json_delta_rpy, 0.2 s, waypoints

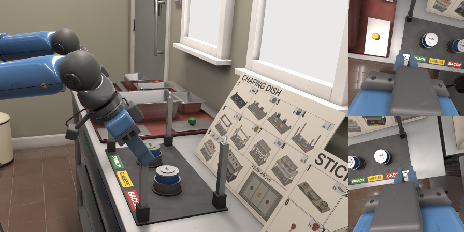R 549 -483 161, 56 0 -83, -1 -100 0, 15. L 551 -102 161, 56 0 -83, -1 -100 0, 15. Base. Camera 351 -1157 490, 34 88 -32, 94 -34 4

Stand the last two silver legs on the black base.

{"right": {"position": {"x": -1.2, "y": -0.1, "z": -2.2}, "rotation": {"roll": -0.2, "pitch": -0.7, "yaw": 0.4}, "grip": 0.37}, "left": {"position": {"x": -0.1, "y": 0.1, "z": -0.9}, "rotation": {"roll": 0.0, "pitch": -0.7, "yaw": 0.0}, "grip": 0.36}, "base": {"forward": -0.4, "left": -0.4, "turn_left": 0.0}}
